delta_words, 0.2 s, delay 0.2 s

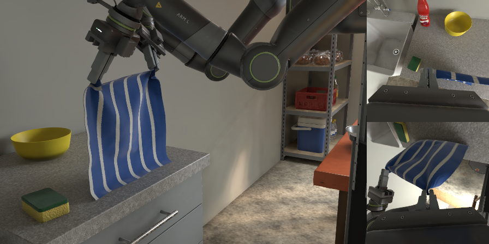R -84 69 963, 21 62 -75, 53 57 62, 7. L -195 75 766, -52 84 12, 42 13 90, 2. Camera 351, -1 23 97, 100 3 0

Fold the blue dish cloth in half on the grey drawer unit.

R left 42 down 62 away 25 tipaway 4 tipright 4 close 1 L left 41 down 64 away 26 tipaway 0 close 2
